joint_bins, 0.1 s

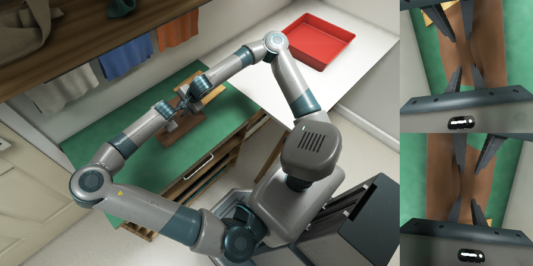R joints 112 23 -103 109 83 -67 -2, 637 -5 30, 41 17 -90, 91 0 42, 28. L joints 114 34 -107 115 83 -64 -8, 633 92 29, 41 -17 -89, -91 0 -42, 29. Torso joints 457. Base. Camera 84 365 903, 39 -35 -85, -67 -74 0

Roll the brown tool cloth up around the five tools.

128 129 130 122 135 127 121 57 128 128 130 120 137 126 120 57 128 128 128 128
